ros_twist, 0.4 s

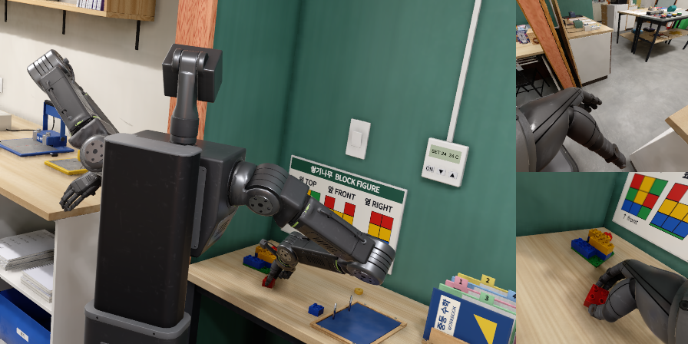R 439 -162 19, 1 38 -92, 100 -3 0, 27, tips 13 18 104, 20 58 105, 5 58 105, -8 34 54, -18 33 49. L 289 415 196, 42 40 -82, 85 -48 21, 81, tips 13 10 103, 18 -89 104, 3 -89 105, -11 -90 102, -24 -88 86. Base. Camera -1241 -542 790, 93 26 -25, 29 -95 12

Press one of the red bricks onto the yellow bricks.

right_twist: {linear: {x: 0.002, y: 0.000, z: 0.046}, angular: {x: 0.00, y: 0.00, z: -0.07}}
right_gripper: {position: 0.011}
right_thumb: {thumb_x: 0.002, thumb_y: 0.020, thumb_z: -0.010}
right_index: {index_x: -0.003, index_y: -0.016, index_z: -0.005}
right_middle: {middle_x: 0.001, middle_y: -0.014, middle_z: -0.006}
right_ring: {ring_x: 0.000, ring_y: 0.000, ring_z: -0.003}
right_little: {little_x: 0.002, little_y: 0.003, little_z: -0.002}
left_twist: {linear: {x: 0.000, y: 0.000, z: 0.000}, angular: {x: 0.00, y: 0.00, z: 0.00}}
left_gripper: {position: 0.081}
left_thumb: {thumb_x: 0.000, thumb_y: 0.000, thumb_z: 0.000}
left_index: {index_x: 0.000, index_y: 0.000, index_z: 0.000}
left_middle: {middle_x: 0.000, middle_y: 0.000, middle_z: 0.000}
left_ring: {ring_x: 0.000, ring_y: 0.000, ring_z: 0.000}
left_little: {little_x: 0.000, little_y: 0.000, little_z: 0.000}
cmd_vel: {linear: {x: 0.000, y: 0.000}, angular: {z: 0.000}}
